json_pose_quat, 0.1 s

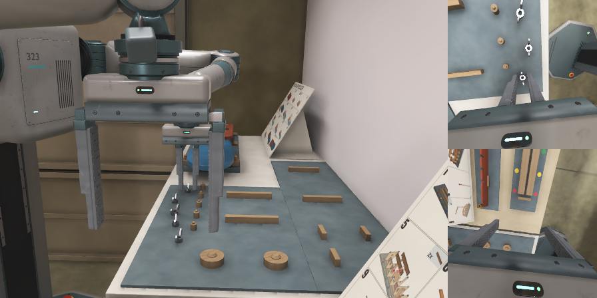R 642 -420 176, 0 0 -100, -96 -28 0, 128. L 464 97 22, 0 0 -100, -95 -30 0, 26. Base. Camera 837 -777 360, -29 93 -24, 95 30 2
{"right": {"position": [0.642, -0.420, 0.176], "rotation": [0.001, -0.798, 0.602, -0.001], "gripper": 0.128}, "left": {"position": [0.464, 0.097, 0.022], "rotation": [0.001, -0.807, 0.590, 0.002], "gripper": 0.026}, "base": [0.000, 0.000, 0.000]}

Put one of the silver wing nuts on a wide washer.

{"right": {"rotation": [0.000, -0.798, 0.602, -0.002]}, "left": {"position": [0.463, 0.097, 0.014], "rotation": [0.001, -0.806, 0.592, 0.001]}}
